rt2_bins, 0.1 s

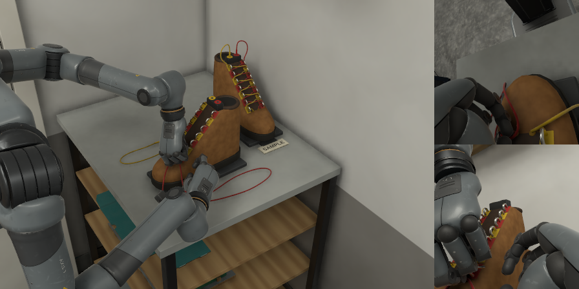R 532 -50 80, 30 84 -46, 81 3 58, 3, tips 18 33 107, 25 60 109, 6 44 75, -13 40 67. L 534 8 93, 51 3 -86, 76 46 46, 0, tips 17 -38 107, 24 -52 109, 6 -45 64, -13 -42 57. Base. Camera -100 -944 951, 51 64 -58, 78 -62 0

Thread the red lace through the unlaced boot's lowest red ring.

0 129 134 131 128 128 128 247 128 128 128 128 128 128 128 128 128 128 128 128 128 128 128 128 128 128 255 128 128 128 128 128 128 128 128 128 128 128 128 128 128 128
